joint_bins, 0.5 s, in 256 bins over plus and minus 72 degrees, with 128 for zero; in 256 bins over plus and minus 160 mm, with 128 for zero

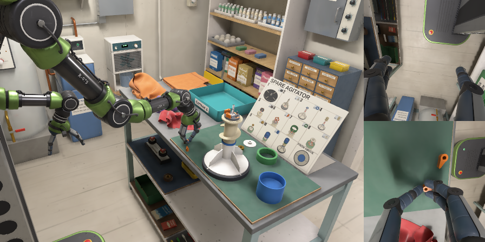R joints -18 28 57 -13 -51 -157, 653 -47 890, -7 0 -100, -100 -1 7, 1, tips 0 -10 145, 12 9 147, -12 7 147. L joints 0 -39 116 0 -111 0, 152 221 844, 10 0 -99, -99 0 -10, 126, tips 0 75 145, 12 -74 147, -12 -74 147. Torso joints 760. Base. Camera 34 -1002 1645, 45 74 -50, 86 -50 3

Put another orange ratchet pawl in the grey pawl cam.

132 133 144 117 96 147 1 128 128 128 128 128 128 128 128 128 128 128 128 128 128 128 255 128 128 128 128 128 128 128 128 128 128 128 128 128
